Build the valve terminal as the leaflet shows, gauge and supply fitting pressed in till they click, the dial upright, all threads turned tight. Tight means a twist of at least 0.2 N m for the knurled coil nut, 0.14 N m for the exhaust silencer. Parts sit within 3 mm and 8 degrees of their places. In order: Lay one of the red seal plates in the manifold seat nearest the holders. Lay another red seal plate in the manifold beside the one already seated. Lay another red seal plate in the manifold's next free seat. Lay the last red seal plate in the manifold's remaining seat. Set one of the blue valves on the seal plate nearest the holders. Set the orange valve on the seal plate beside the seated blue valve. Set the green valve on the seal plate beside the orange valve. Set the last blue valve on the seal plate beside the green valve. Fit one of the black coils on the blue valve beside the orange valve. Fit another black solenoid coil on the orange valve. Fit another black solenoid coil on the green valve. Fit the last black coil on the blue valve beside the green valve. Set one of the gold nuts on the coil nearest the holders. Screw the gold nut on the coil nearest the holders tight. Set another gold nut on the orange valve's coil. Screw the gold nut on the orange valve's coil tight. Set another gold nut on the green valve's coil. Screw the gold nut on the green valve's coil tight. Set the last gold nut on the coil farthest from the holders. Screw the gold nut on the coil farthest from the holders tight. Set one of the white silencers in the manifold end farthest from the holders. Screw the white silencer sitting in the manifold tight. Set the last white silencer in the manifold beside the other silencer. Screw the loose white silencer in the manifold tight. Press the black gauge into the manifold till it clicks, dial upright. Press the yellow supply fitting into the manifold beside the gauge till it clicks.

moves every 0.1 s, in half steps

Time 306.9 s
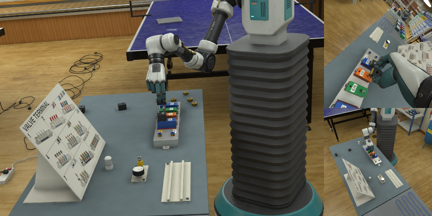C522 R486671697500600500494500400022t515529624i524566625m506566625r490542556l478542551e534656772

hold
hold
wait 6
R504500501500502500500
R504506501
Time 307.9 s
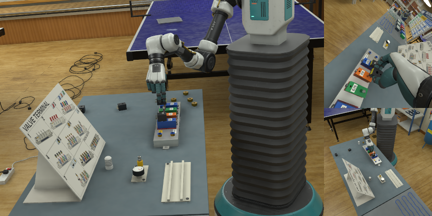C522 R486671697500600500494500400022t515529624i524566625m506566625r490542556l478542551e534657772

R504508501
R502506499
R502506499
R502506501
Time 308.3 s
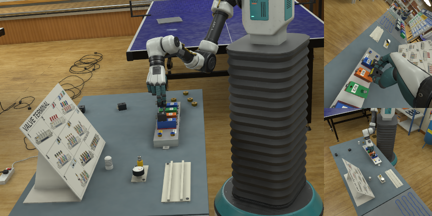C522 R486673697501600500493500400022t515529624i524566625m506566625r490542556l478542551e535657773

R504506501
R502504501
hold
hold
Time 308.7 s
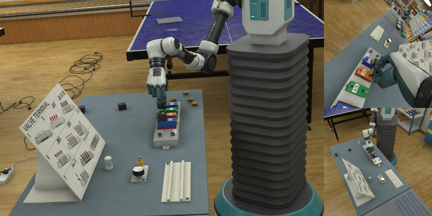C522 R486675697501600500493500400022t515529624i524566625m506566625r490542556l478542551e535658773

hold
R504504499
R504512499
R502510501t502532486r499501500
hold
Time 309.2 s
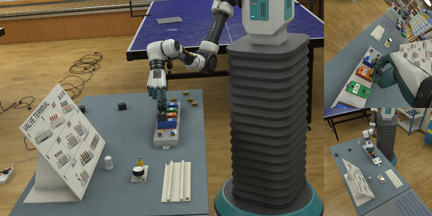C522 R486677697501600500494500400022t515529624i524566625m506566625r490542556l478542551e536658774

hold
hold
R502508499
R502520499
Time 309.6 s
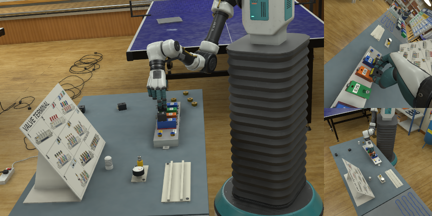C522 R486678697501600500493500400022t514529624i524566625m506566625r490543556l478542551e536658774

R502522501
R502514501
R502508499
R502504499
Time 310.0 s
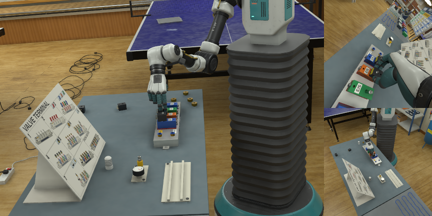C522 R486682697501600500493500400022t514529624i524566625m506566625r490543556l478542551e537659775

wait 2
Rt502525491i498487496m499487495
Rt501509498i499496499m500495499
Rt500499500i500501500m500501500
Rt500497500i500503500m500503500
R502498501t500496500i500505500m500505500
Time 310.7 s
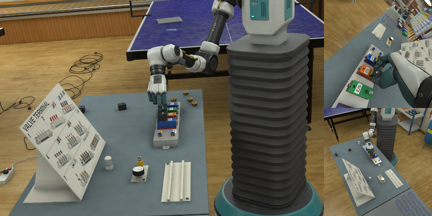C522 R486683697500600500493500400026t515527624i524568625m506568625r490543556l478542551e537659775

Rt500492500i500508500m500507500r500499502l500499501
Ri500504500m500504500r500498506l501498505
Rt500496500r500499504l500499504
R504494499r500499503l500499503
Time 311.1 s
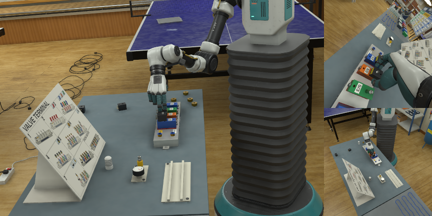C522 R486683697500600500493500400038t514520624i524573625m506573625r490541561l478540555e537659775

R502484499t501501500r500500502l500500502
R501468502m500501500
R495446512r500500502l501500502
R486434526501496502500r500500502
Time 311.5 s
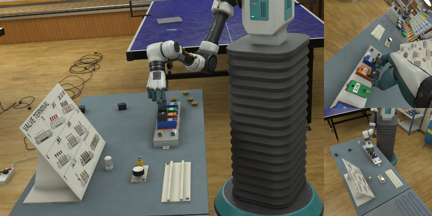C522 R486677698500600500493500400038t515520624i524573625m506574625r490541563l478540557e535658775

R463450555501492502500r500500502l501500502
R439480583500488500500r500500502
R429496598499486498500
R430498600499484498500l500500501
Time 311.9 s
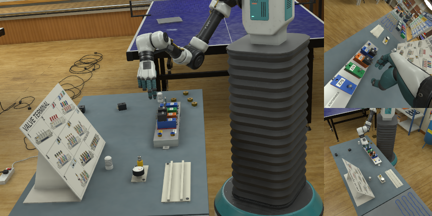C522 R474671714500600500502500400038t515520624i524573625m506574625r490541565l479540559e520654791

R431498599500484500500r500499501
R431496597500484500500
R431496597500486500500
R429496598500486500500
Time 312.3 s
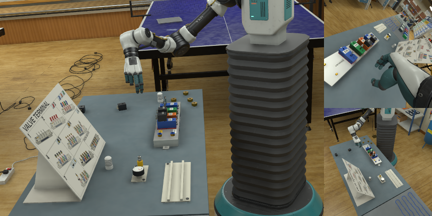C522 R460671733500600500512500401038t515520624i524573625m506574625r490540566l478539560e506642814

R431498597500484500500
R433498597500484500500
R439496587500486500500
R447496574500490500500
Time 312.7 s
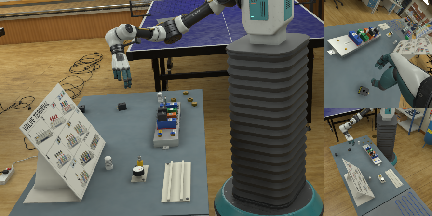C522 R445671754500600500523500403038t515520624i524573625m506574625r490540566l478539560e499630824

R465498553500492500500
R480496532
R493496512501498502500
R501496504
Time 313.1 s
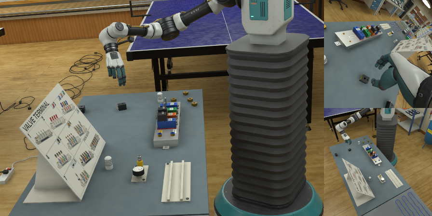C522 R438671764500600499528499404038t515520624i524573625m506574625r490540566l478539560e498626825

hold
hold
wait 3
R504498499
hold
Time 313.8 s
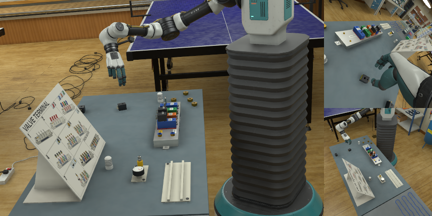C522 R438671764499600500528500404038t515520624i524573625m506574625r490540566l478539560e498627825

R502496499
hold
hold
R504508499t500498500i500502500m500502500
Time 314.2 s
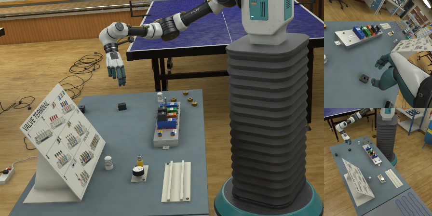C522 R438671764499600500528500404038t515520624i524573625m506574625r490540566l478539560e498627825

R502520499
R501540502
R499556502500498500500
R501562502
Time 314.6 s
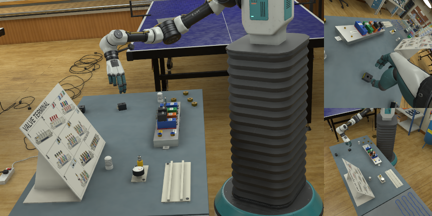C522 R437680764500600500529500404041t515519624i524575625m506576625r490540566l478539560e499630821

R500554500
R500538500
R502520499
R502506501
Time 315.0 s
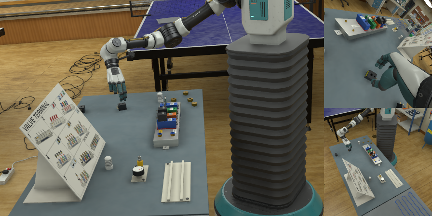C522 R436690764500600500529500404041t515519624i524575625m506576625r490540566l478539560e500633816

R504500501502500499500
R504496501
R504496501500500500500
hold
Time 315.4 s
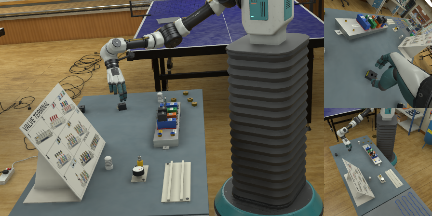C522 R437690764500600500529500404041t515519624i524575625m506576625r490540566l478539560e500633816

hold
hold
R502500501
R502508501
R502518501
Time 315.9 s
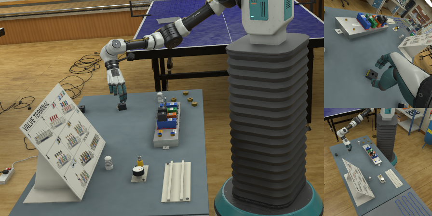C522 R436692764500600500529500404041t515519624i524575625m506576625r490540566l478539560e500634815

R503524503501502502500
R503526503
R502522501
R504514499
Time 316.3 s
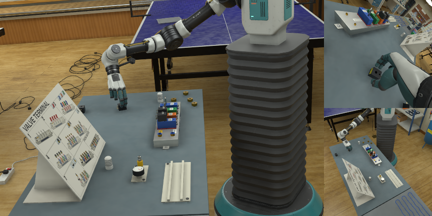C522 R436698765500600500528500404041t515519624i524575625m506576625r490540566l478539560e501635812

R504506501
R504502501
hold
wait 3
Rt500506500i500495500m500494500
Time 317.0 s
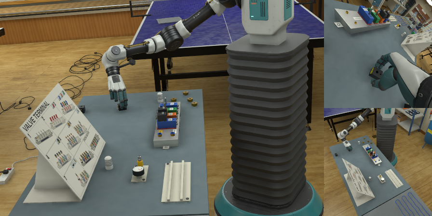C522 R436699765500600500528500404041t515519624i524575625m506576625r490540566l478539560e501636812

Rt500512500i500489500m500488500
Rt500512500i500489500m500488500
Rt500510500i500489500m500488500
Rt500504499i499498500m500498499
